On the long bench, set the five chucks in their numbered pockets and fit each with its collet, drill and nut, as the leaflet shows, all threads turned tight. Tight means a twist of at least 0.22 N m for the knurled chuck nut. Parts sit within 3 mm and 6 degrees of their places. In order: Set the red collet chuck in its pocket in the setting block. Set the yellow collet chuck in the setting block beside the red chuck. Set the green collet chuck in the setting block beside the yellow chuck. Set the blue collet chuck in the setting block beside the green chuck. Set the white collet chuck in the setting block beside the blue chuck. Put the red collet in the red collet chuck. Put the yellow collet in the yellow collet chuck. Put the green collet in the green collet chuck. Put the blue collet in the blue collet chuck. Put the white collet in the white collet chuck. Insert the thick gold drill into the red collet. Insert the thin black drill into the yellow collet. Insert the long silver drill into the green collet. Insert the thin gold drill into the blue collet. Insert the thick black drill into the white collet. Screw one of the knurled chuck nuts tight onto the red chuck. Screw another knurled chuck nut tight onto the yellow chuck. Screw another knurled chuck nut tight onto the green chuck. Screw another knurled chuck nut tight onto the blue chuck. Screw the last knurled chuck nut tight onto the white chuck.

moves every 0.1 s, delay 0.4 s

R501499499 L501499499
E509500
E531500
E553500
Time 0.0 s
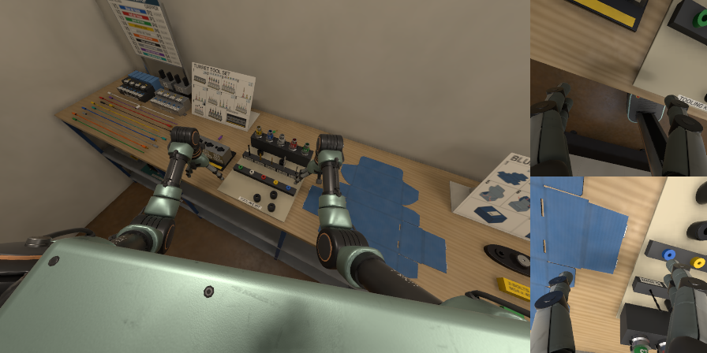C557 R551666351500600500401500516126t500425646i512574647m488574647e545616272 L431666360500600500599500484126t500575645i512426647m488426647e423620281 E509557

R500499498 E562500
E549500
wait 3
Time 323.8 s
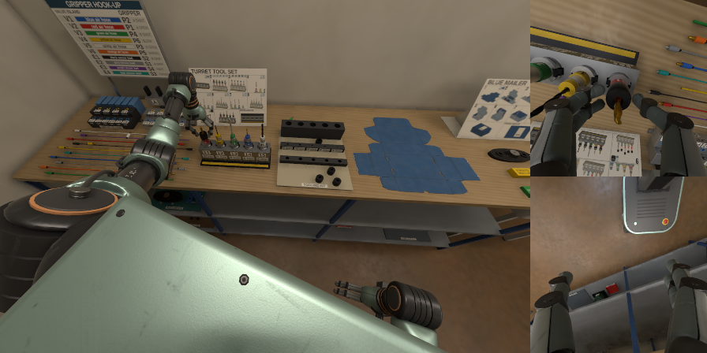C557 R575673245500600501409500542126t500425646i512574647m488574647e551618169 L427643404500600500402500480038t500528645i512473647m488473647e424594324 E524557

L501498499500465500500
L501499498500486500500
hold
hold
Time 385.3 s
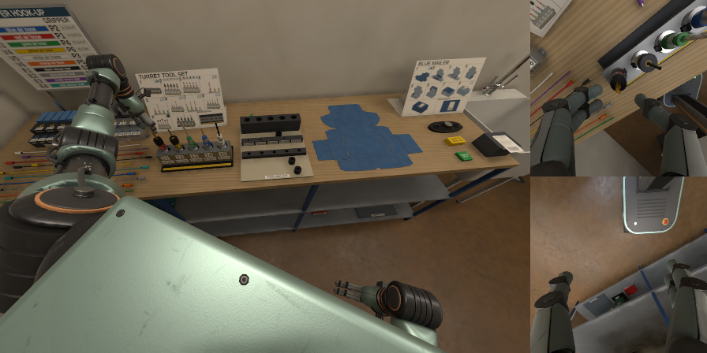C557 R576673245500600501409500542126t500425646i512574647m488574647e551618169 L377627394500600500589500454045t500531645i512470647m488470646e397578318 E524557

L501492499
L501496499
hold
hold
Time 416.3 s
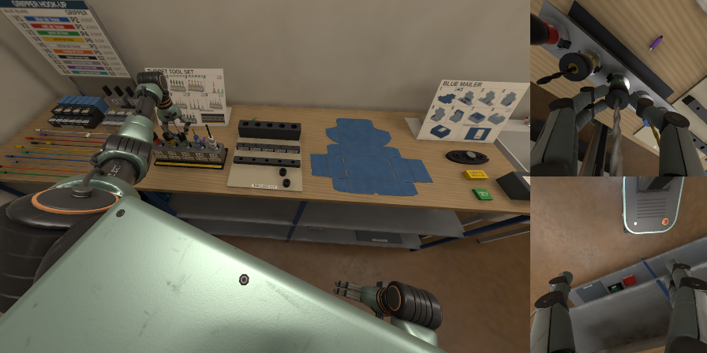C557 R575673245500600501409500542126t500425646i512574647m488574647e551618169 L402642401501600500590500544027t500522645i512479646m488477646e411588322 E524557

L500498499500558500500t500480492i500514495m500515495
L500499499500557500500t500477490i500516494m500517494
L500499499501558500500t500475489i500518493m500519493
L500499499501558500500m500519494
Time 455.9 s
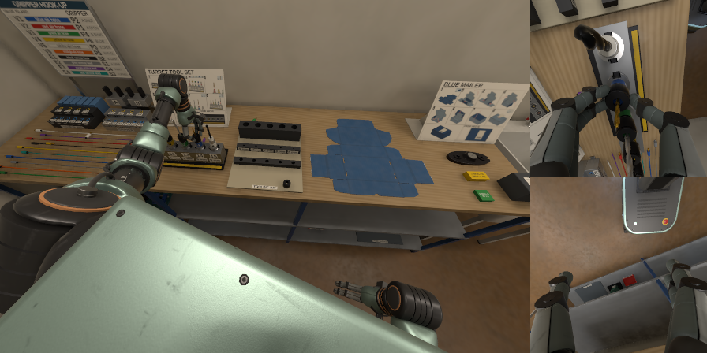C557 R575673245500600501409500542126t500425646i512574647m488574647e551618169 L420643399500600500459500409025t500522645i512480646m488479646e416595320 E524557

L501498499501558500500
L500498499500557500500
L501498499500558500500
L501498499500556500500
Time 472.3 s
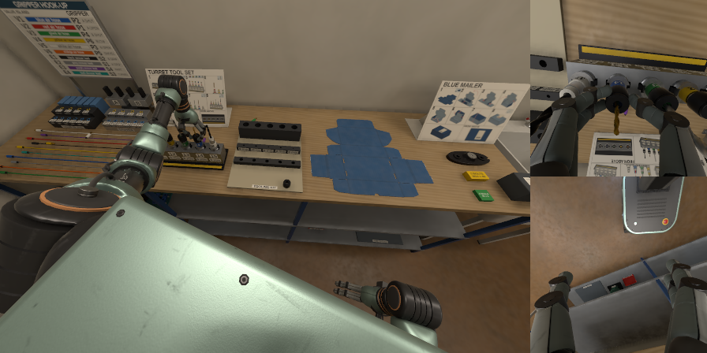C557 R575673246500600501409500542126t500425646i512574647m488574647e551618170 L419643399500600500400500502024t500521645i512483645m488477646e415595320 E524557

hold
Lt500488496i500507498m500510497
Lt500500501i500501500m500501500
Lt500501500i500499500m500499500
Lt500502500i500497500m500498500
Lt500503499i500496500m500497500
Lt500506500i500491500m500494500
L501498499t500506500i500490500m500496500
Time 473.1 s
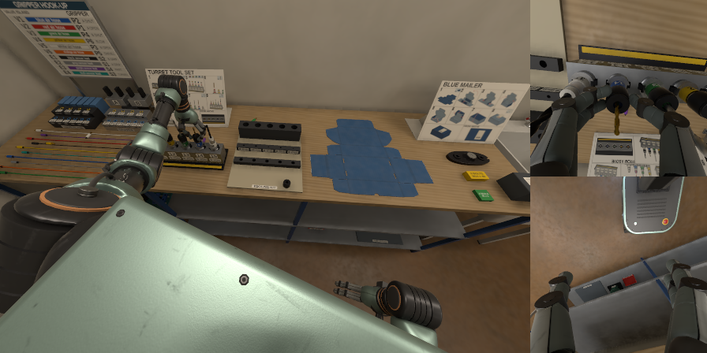C557 R575673246500600501409500542126t500425646i512574647m488574647e551618170 L419643399500600500400500503027t500523645i512482645m488476647e415595320 E524557

Lt500504500i500492501
Li500497501
hold
L500495498
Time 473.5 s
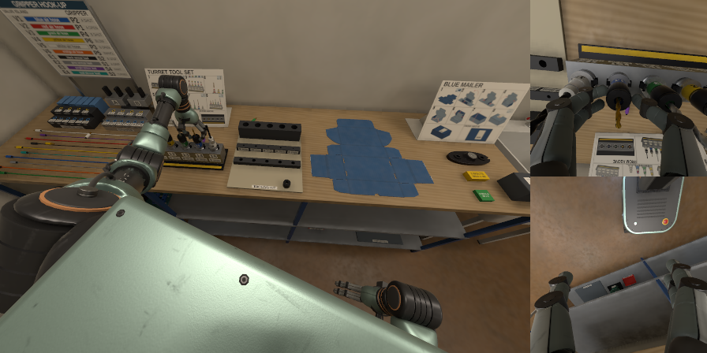C557 R575673245500600501409500542126t500425646i512574647m488574647e551618169 L419644399500600500400500504038t500528645i512475646m488471647e416595320 E524557

L500489499
L500477499
L501463498
L503459492
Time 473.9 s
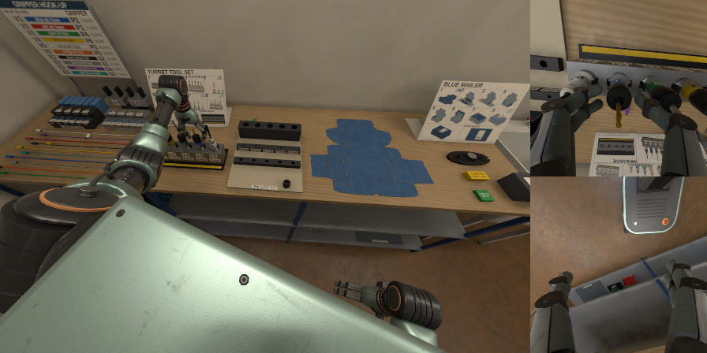C557 R575673245500600501409500542126t500425646i512574647m488574647e551618169 L419643399500600500400500504044t500531645i512470647m488470647e416595320 E524557

L508468481
L512480469
L516491459
L516497458
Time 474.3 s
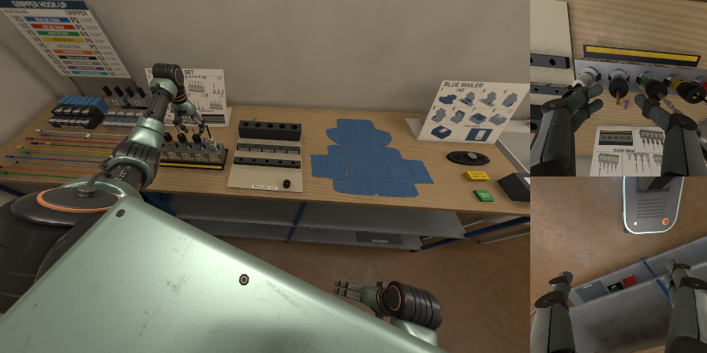C557 R575673245500600501409500542126t500425646i512574647m488574647e551618169 L420632398500600501400500504044t500531645i512470647m488470647e414593321 E524557

L514499465
L512500473
L509500482
L505500490
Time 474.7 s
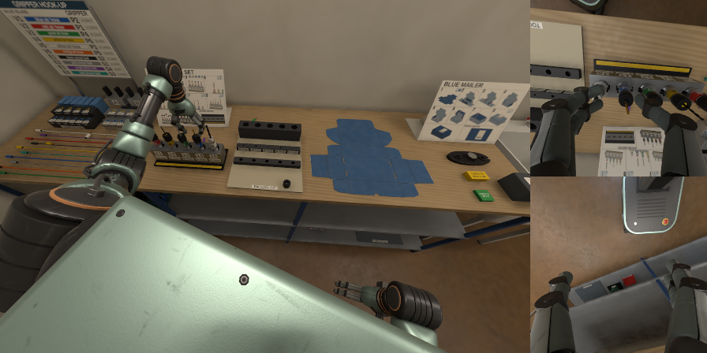C557 R575673245500600501409500542126t500425646i512574647m488574647e551618169 L425625386499600501400499504044t500531645i512470647m488470647e405594315 E524557

hold
L500499498
hold
hold
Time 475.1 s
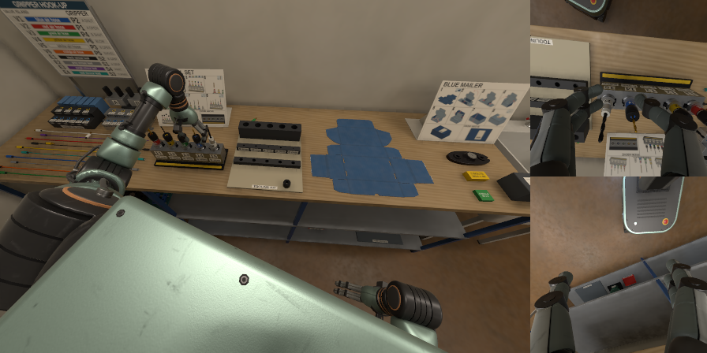C557 R575673246500600501409500542126t500425646i512574647m488574647e551618170 L429626376499600501400499504044t500531645i512470647m488470647e398593308 E524557

B501496500
B505485500
B510469500
B514456499
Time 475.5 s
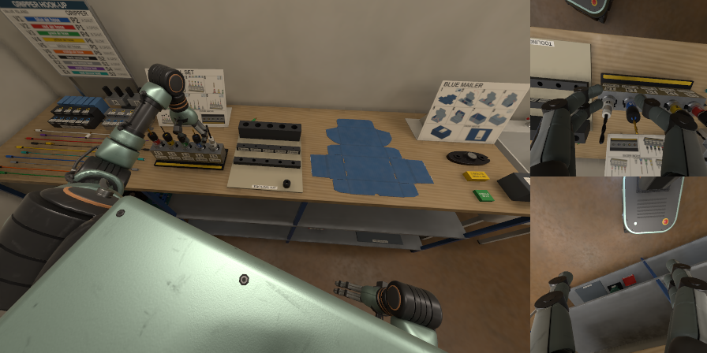C557 R575673246500600501409500542126t500425646i512574647m488574647e551618169 L429626376500600500400500504044t500531645i512470647m488470647e397593308 E524557

B516449499
B516451499
B514459499
B509473500
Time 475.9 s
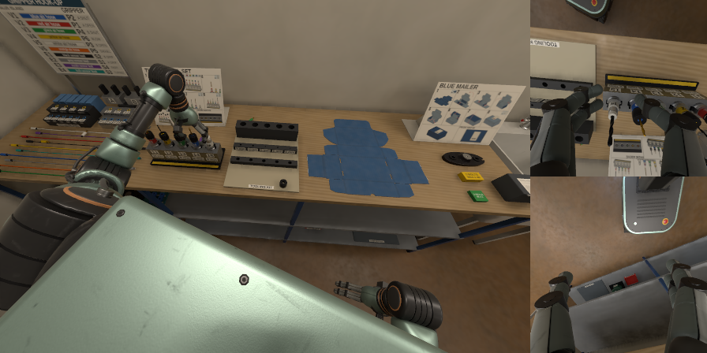C557 R577672245501600501409501542126t500425646i512574647m488574647e553618169 L431626375501600500400501504044t500531645i512470647m488470647e398593308 E524557

B504489500
hold
hold
hold
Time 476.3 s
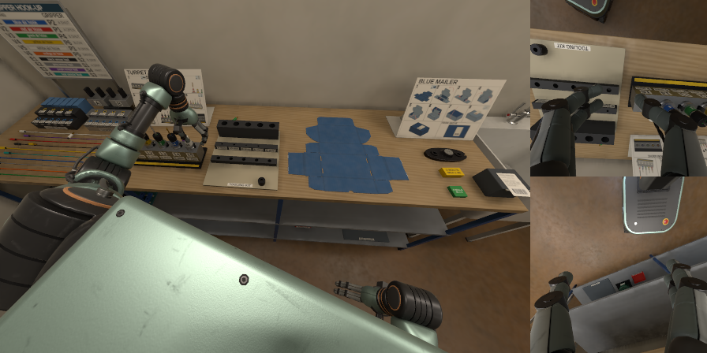C557 R574674246499600501409499542126t500425646i512574647m488574647e546618170 L428625376499600500400499504044t500531645i512470647m488470647e392593308 E524557

hold
hold
hold
hold
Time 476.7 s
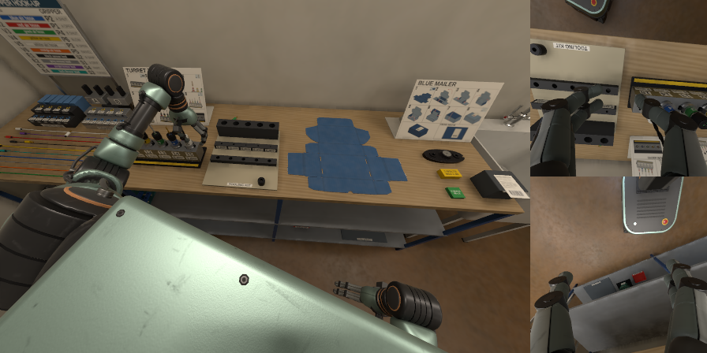C557 R576672245501600501409500542126t500425646i512574647m488574647e552618169 L430626375500600500400500504044t500531645i512470647m488470647e398593307 E524557

hold
hold
L500499499500497500500
L502498499500480500500
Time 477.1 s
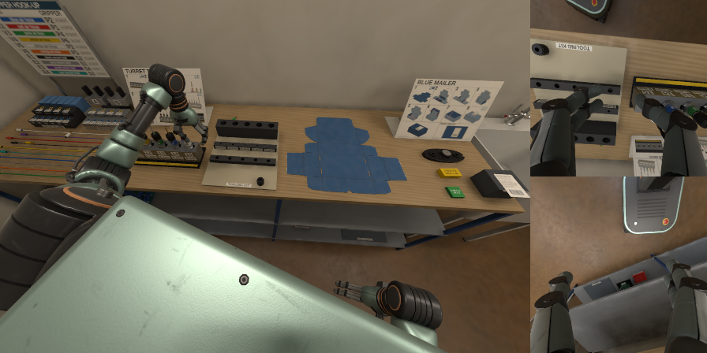C557 R575673246500600501409500542126t500425646i512574647m488574647e550618170 L429625376500600500400500504044t500531645i512470647m488470647e396593308 E524557

L502498498500462500500
L501499498500452500500
L499499498500450500500
L499499499501451500500
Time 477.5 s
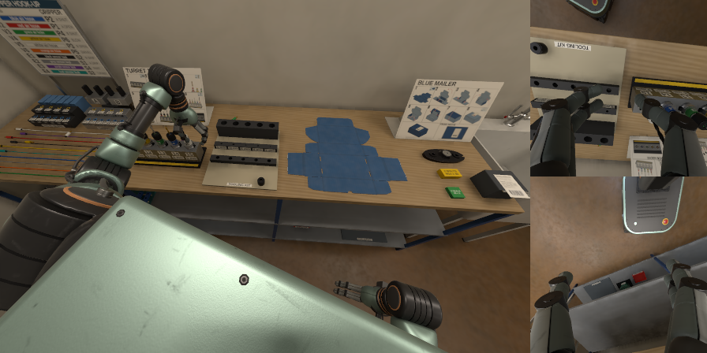C557 R576673246500600501409500542126t500425646i512574647m488574647e551618169 L429626376500600500400500499044t500531645i512470647m488470647e397593308 E524557

L501499499501454500500
L507502499501469499500
L515506499502484499500
L527513499503490498500
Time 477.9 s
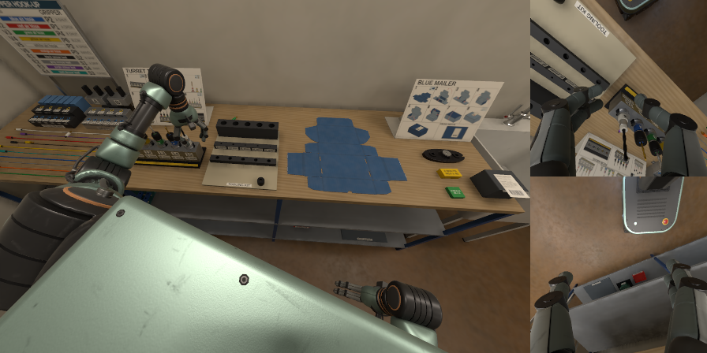C557 R575673246500600501409500542126t500425646i512574647m488574647e551618169 L429626376500600500423500436044t500531645i512470647m488470647e397593308 E524557

L537518500504489498500
L544521499505486497500
L548522497505484496500
L546522495503484496500
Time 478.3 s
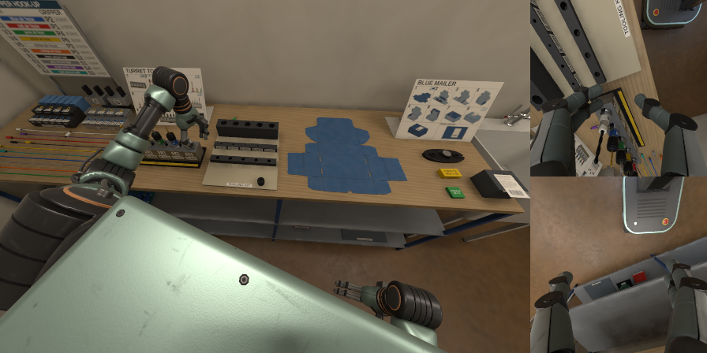C557 R576673246500600501409500542126t500425646i512574647m488574647e551618169 L433628376500600502453502411044t500531645i512470647m488470647e399595308 E524557

L545522493502483496500
L543522492500483496500
L542523490499482496500
L539522488498482497500
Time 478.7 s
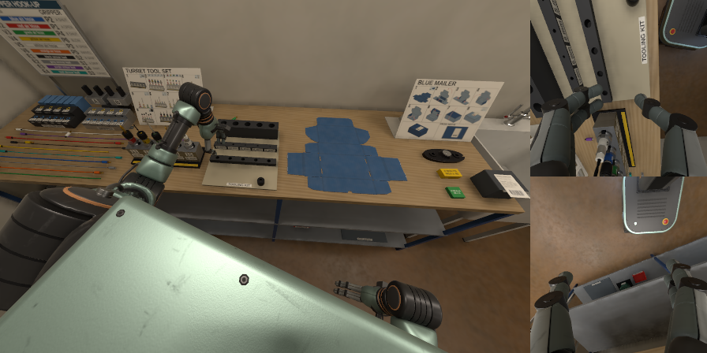C557 R575673246500600501409500542126t500425646i512574647m488574647e551618169 L452637376504600509473509404044t500531645i512470647m488470647e413608306 E524557

L537522486498482498500
L535521485497483500500
L532521484496483501500
L530521483495483502500
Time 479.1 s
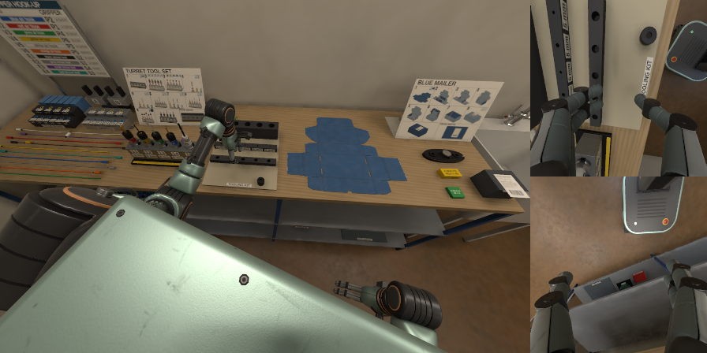C557 R575673245500600501409500542126t500425646i512574647m488574647e551618169 L470647373507599509499510400044t500531645i512470647m488470647e431618301 E524557

L527521483495484503500
L521517485496488503500
L516512488497491502500
L510508491498493502500
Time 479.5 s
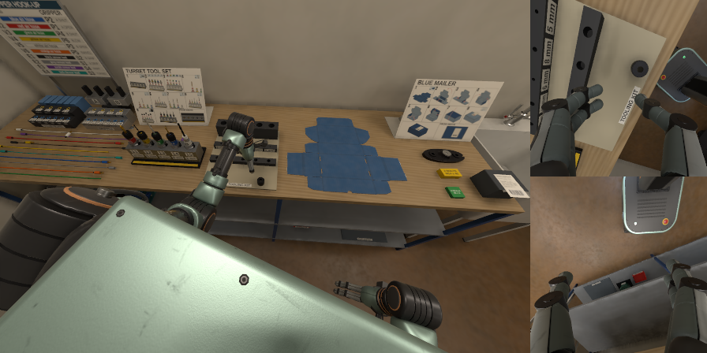C557 R575673246500600501409500542126t500425646i512574647m488574647e550618170 L484657367505600506525504403044t500531645i512470647m488470647e448623295 E524557

L506505495499496501500
L502502497500498500500
hold
hold
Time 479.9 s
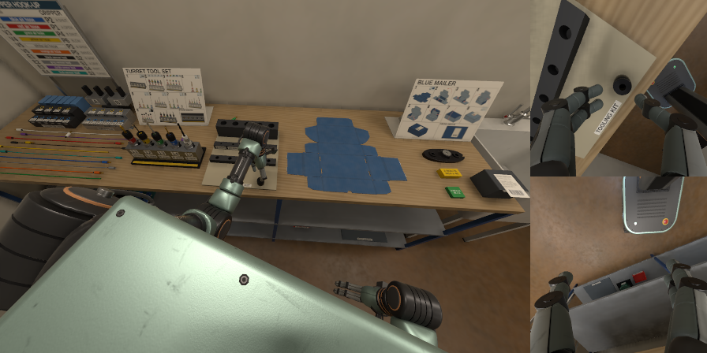C557 R575673246500600501409500542126t500425646i512574647m488574647e550618169 L492664361501600500541500409044t500531645i512470647m488470647e459624290 E524557

hold
hold
hold
hold
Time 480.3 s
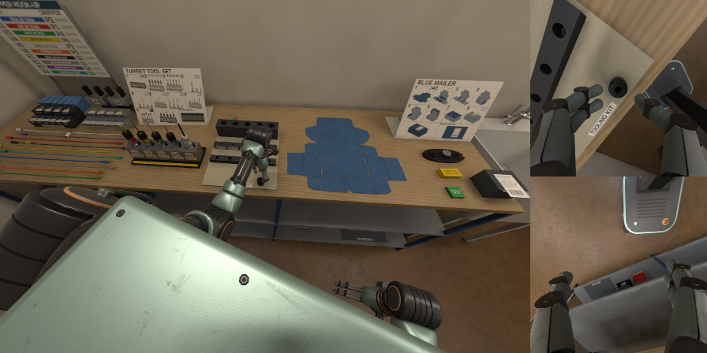C557 R575673246500600501409500542126t500425646i512574647m488574647e550618169 L494665360500600500544500410044t500531645i512470647m488470647e461624289 E524557

hold
L499499500
hold
L499499500
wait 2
L499507499
L499514500
L498519499
L498519500
L499515500
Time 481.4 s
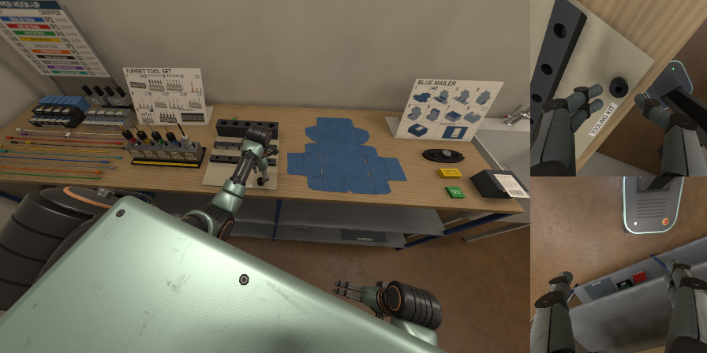C557 R575673246500600501409500542126t500425646i512574647m488574647e550618169 L493665360500600500544500410044t500531645i512470647m488470647e461624290 E524557

L499510500
hold
hold
hold
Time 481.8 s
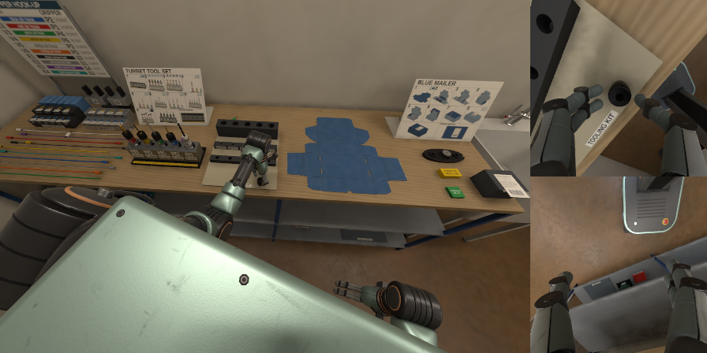C557 R575673246500600501409500542126t500425646i512574647m488574647e550618169 L493673360500600500544500410044t500531645i512470647m488470647e460624289 E524557

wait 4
Lt500496500i500505500m500505500
hold
Lt500496500i500505500m500505500
Lt500499500i500505500m500505500
Lt500501500i500505500m500505500
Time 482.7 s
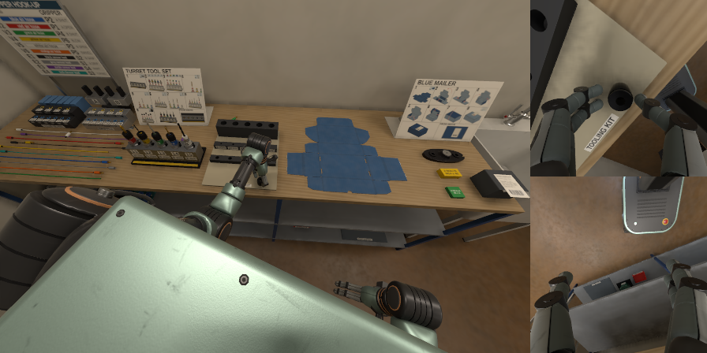C557 R575673246500600501409500542126t500425646i512574647m488574647e550618169 L493675361500600500544500410044t500531645i512470647m488470647e460624289 E524557

Li500505500m500505500
Li500505500m500505500
Li500505500m500505500
Li500505500m500501500
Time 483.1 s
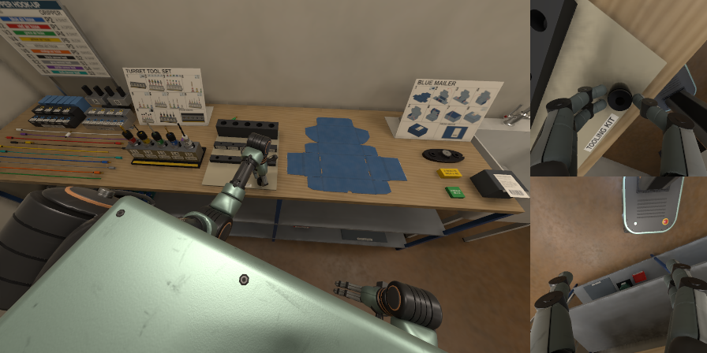C557 R575673246500600501409500542126t500425646i512574647m488574647e550618170 L493675361500600500544500410035t500528645i512476647m488476647e460624289 E524557

Li500501500m500501500
Lt500490498i500506498m500507498
Lt500481494i500513494m500515494
hold
Lt500482494i500514494m500515494
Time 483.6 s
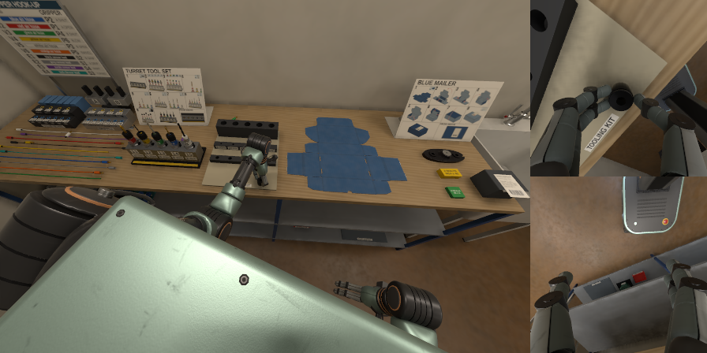C557 R575673246500600501409500542126t500425646i512574647m488574647e551618169 L493675361500600500544500410030t500529645i512482647m488481647e460624289 E524557

L500495499t500481494i500514495
L500488499
L499483499t500480494i500515495m500515495
L499482499t500480493m500516494
L498485500t500478492i500517493m500518493
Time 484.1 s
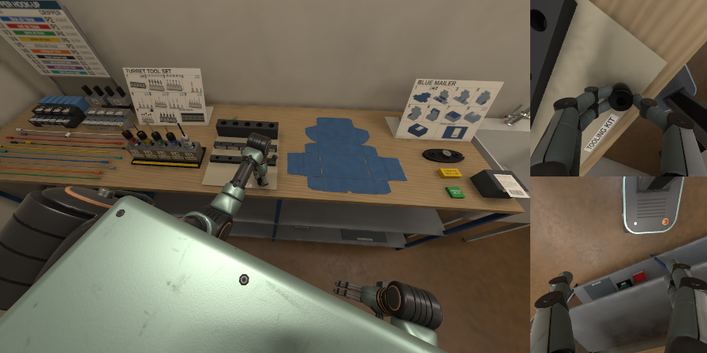C557 R575673245500600501409500542126t500425646i512574647m488574647e550618169 L493675361500600500544500410026t500527645i512484646m488483646e460624289 E524557

L496488501500498500500t500476491i500519492m500520492
L489489503500495500500
L480486506501491500500
L471481508501487499500
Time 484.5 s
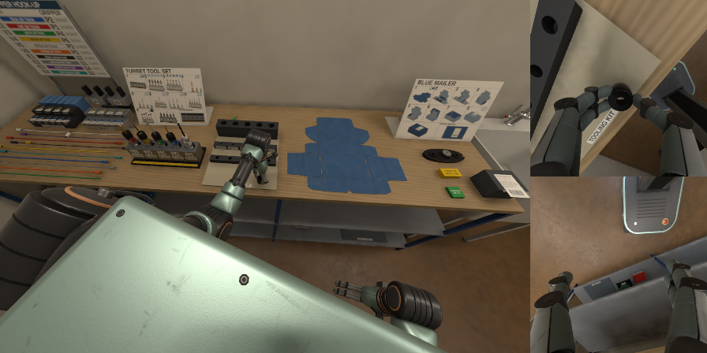C557 R575673245500600501409500542126t500425646i512574647m488574647e550618169 L493670360500600500544500410026t500526645i512484646m488483646e460624289 E524557

L462477510502484498500
L458474512502482498500
L458473512502481498500
L458473513502480498500
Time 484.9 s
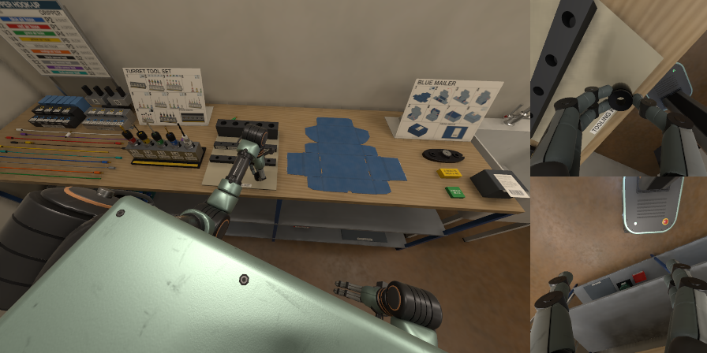C557 R575673245500600501409500542126t500425646i512574647m488574647e550618169 L489665362500600501550501413026t500526645i512484646m488483646e457624291 E524557

L459474512502481498500
L458473512502481498500
L458473512502481498500
L458474512502481499500
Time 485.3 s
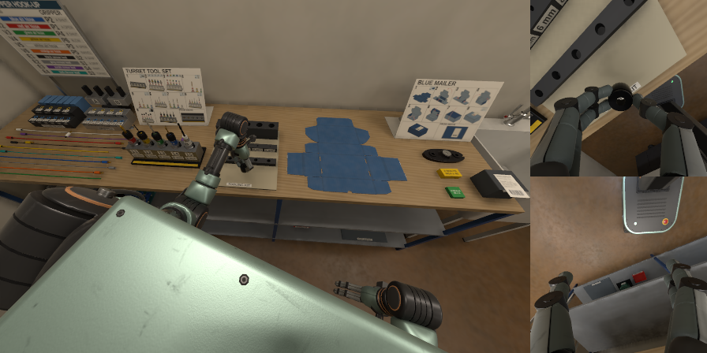C557 R575673245500600501409500542126t500425646i512574647m488574647e551618169 L472655367502600504570501429026t500526645i512484646m488483646e440622297 E524557

L459473512502481499500
L459473512502481498500
L459473512502482498500
L458473512502481498500
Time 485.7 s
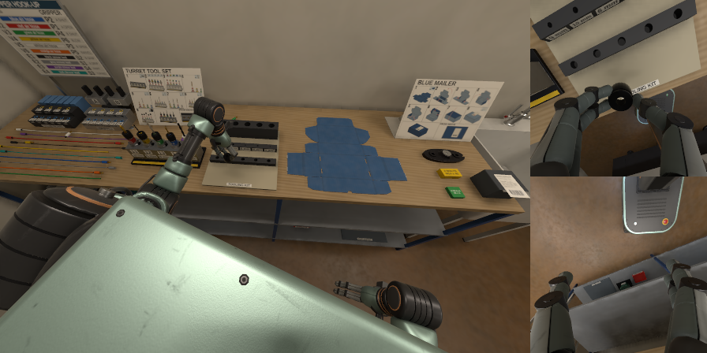C557 R575673245500600501409500542126t500425646i512574647m488574647e551618169 L455644373503600508587501451026t500526645i512484646m488483646e419614302 E524557

L459473512502481498500
L462474510502482499500
L464475510503483499500
L470479508502486499500
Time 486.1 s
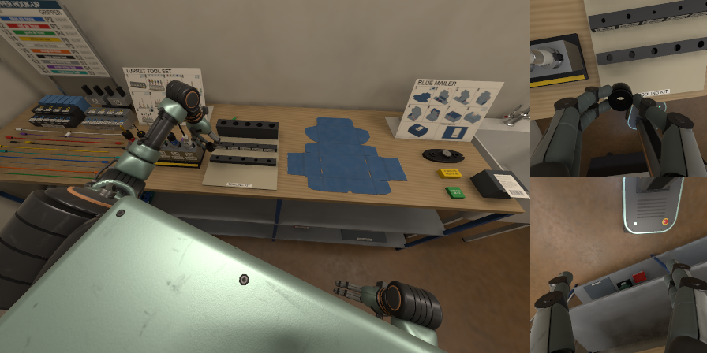C557 R575673245500600501409500542126t500425646i512574647m488574647e551618169 L438633378503599511597500476026t500526645i512484646m488483646e401600305 E524557

L476483506502489499500
L482488506501492499500
L485491508501494500500
L488493511501496500500
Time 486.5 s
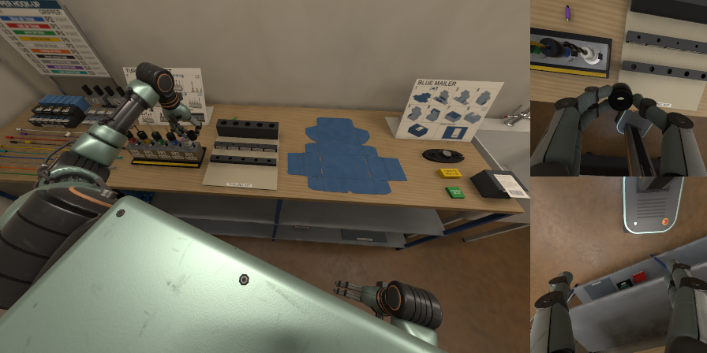C557 R576673246500600501409500542126t500425646i512574647m488574647e551618169 L422623384502599515600498503026t500526645i512484646m488483646e388584305 E524557

L490495515
L490496520500499500500
L490498524
L491499522
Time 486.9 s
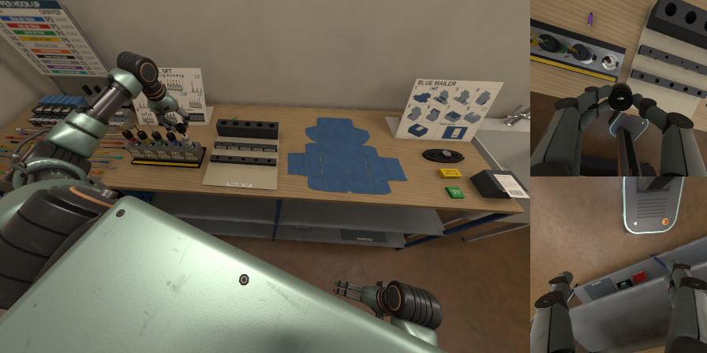C557 R576673246500600501409500542126t500425646i512574647m488574647e551618170 L413618388501599517599496516026t500526645i512484646m488483646e385577305 E524557

L494499515
L497498507
L499497501
L500497498501500501500
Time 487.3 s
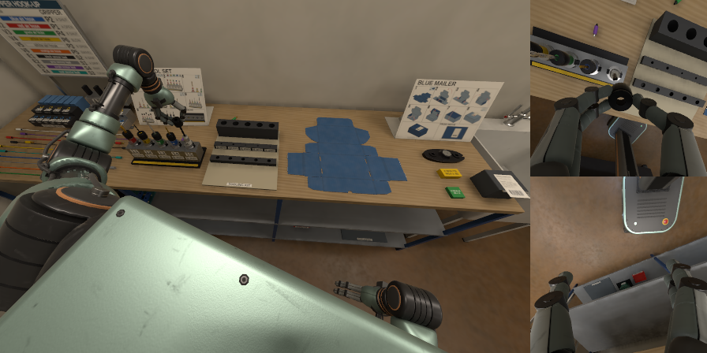C557 R576673246500600501409500542126t500425646i512574647m488574647e551618169 L408617396502599517598495518026t500526645i512484646m488483646e393583311 E524557

L500498498
hold
hold
L501498499
